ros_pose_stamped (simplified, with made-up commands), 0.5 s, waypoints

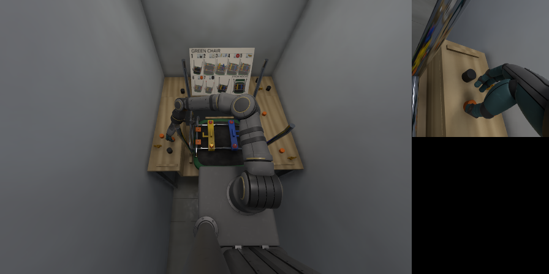R 378 337 211, 4 0 -100, -70 72 -3, 34, tips 13 16 105, 20 63 105, 6 63 105. Base. Head 0 62. Camera 5 159 913, 47 0 -88, 0 -100 0
pose: {position: {x: 0.3779, y: 0.3370, z: 0.2106}, orientation: {x: -0.377, y: 0.926, z: -0.006, w: 0.019}}
gripper: {position: 0.0342}
thumb: {thumb_x: 0.0126, thumb_y: 0.0158, thumb_z: 0.1045}
index: {index_x: 0.0204, index_y: 0.0625, index_z: 0.1051}
middle: {middle_x: 0.0057, middle_y: 0.0628, middle_z: 0.1054}
base: {forward: 0.0000, left: 0.0000, turn_left: 0.000}
head: {pan: -0.002, tilt: 1.082}

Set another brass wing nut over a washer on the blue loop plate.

pose: {position: {x: 0.3449, y: 0.4450, z: 0.2010}, orientation: {x: -0.536, y: 0.842, z: 0.026, w: 0.048}}
thumb: {thumb_x: 0.0123, thumb_y: 0.0159, thumb_z: 0.1045}
index: {index_x: 0.0203, index_y: 0.0623, index_z: 0.1051}
base: {forward: -0.0001, left: 0.0000, turn_left: 0.000}
